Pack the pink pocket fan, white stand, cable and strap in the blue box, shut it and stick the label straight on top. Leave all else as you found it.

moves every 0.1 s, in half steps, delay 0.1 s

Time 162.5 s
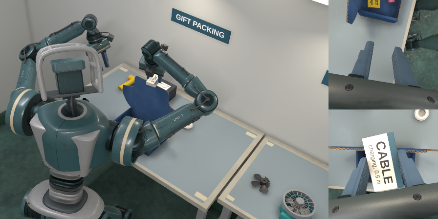C540 R506747587513592536592502461044e557723528 L452750606530593478441500419030e373736601

R434556465499512502500
R444574479498514499500e481500533
R456588493498512499500
R468592504500512500500
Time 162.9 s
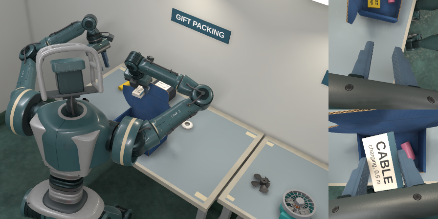C540 R494762582517592534588501452044e553723535 L452750606530593479441500419030e373736601

R477596511499510502500
R483594517499510502500
R488592521500508500500
R491590523498508499500
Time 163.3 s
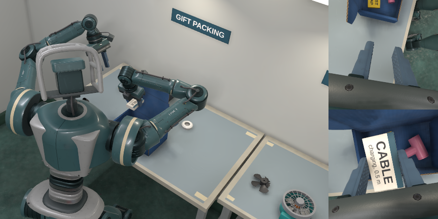C540 R490780584519593532584501446044e550729541 L452750606530593479441500419030e373736601

R495586524500508500500e487538525
R498582523500508500500e488534521
R499564519
R499542512500502500500
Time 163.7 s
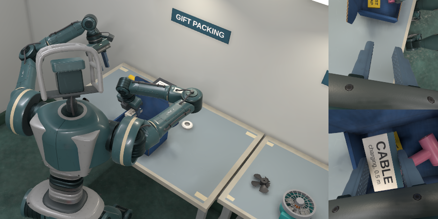C540 R489799590522593530581500442044e547739547 L452750606530593479441500419030e373736601

R500520507
hold
hold
hold
R505506504
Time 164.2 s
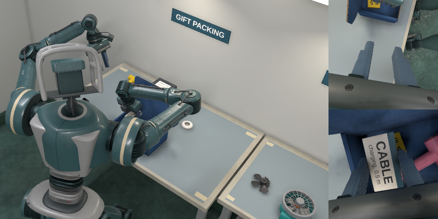C540 R489802591522593531581500442044e547741548 L452750606530593479441500419030e373736601

R509516509
R509532514
R511546515
R507556510
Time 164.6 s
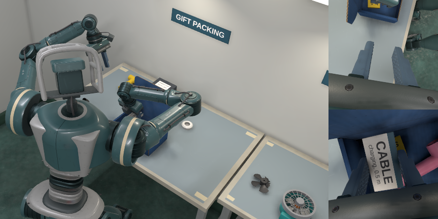C540 R491807593522593530581500441044e547743548 L452750606530593479441500419030e373736601

R504558505
R500552500
R498544499e494518505
R500530500
